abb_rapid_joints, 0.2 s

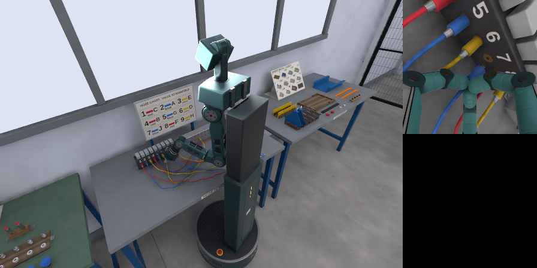R joints -24 -10 125 14 -79 90, 430 115 47, 65 -19 -74, 10 -94 33, 3, tips 0 -11 137, 6 4 133, -9 5 138. Torso joints 717. Base. Camera -491 653 1030, 57 -55 -62, -73 -68 -8
MoveAbsJ [-24.5,-9.9,125.4,13.7,-79.0,90.4], vmax, fine, tool0;
g_MoveTo 3.1;
Set_thumb [0.0,-11.4,137.0];
Set_index [6.3,3.6,133.1];
Set_middle [-9.4,5.4,137.6];
Set_torso [717.5];
Set_base [0.0,0.0,0.0];

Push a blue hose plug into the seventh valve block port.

MoveAbsJ [-24.1,-9.7,125.0,14.0,-78.7,89.8], vmax, fine, tool0;
g_MoveTo 0.0;
Set_thumb [0.0,-5.8,133.6];
Set_index [6.5,3.3,133.2];
Set_middle [-3.4,1.4,132.6];
